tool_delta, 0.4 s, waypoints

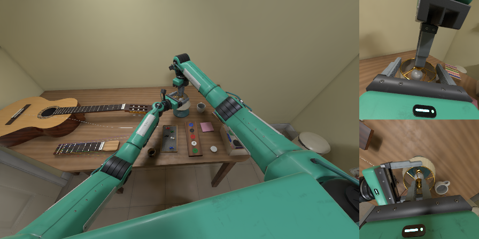R 11 501 680, 0 100 1, 61 -1 80, 15. L 12 522 679, 67 9 73, 74 -1 -68, 95. Camera 672, 0 74 67, 100 0 0

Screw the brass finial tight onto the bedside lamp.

R500501500500500494513 L500500501500500500494
